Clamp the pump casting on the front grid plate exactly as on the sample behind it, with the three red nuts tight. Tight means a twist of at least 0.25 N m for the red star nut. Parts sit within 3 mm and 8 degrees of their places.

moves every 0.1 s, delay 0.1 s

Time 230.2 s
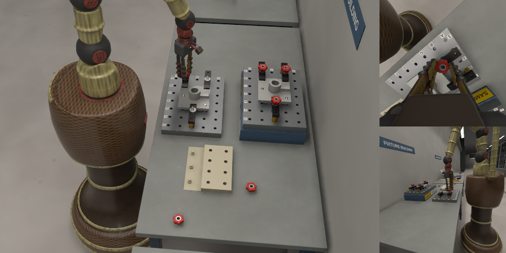C548 R490828627500600500573500569037e446667601

R499501499499559500500
R499500499499559500500
R499500499499559500500
R500500499500559500500
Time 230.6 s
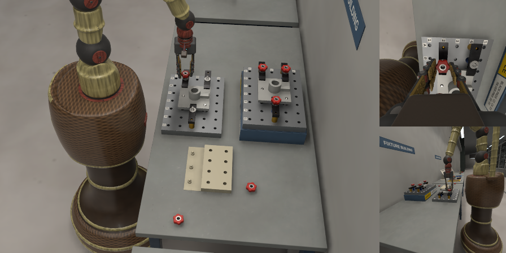C548 R490828627500600500599500489037e446667601

R500500499500558500500
R500500499499558500500
R500500499500559500500
R499500499500559500500
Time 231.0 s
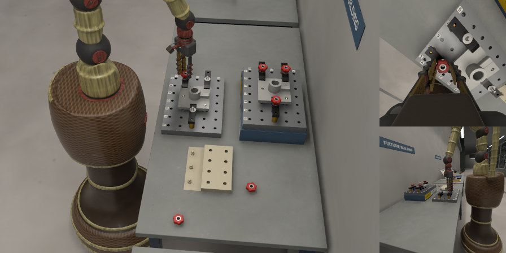C548 R490828627500600500556500417037e446667601

R499500499499559500500
R499500499500559500500
R499500499499559500500
R499500499499559500500
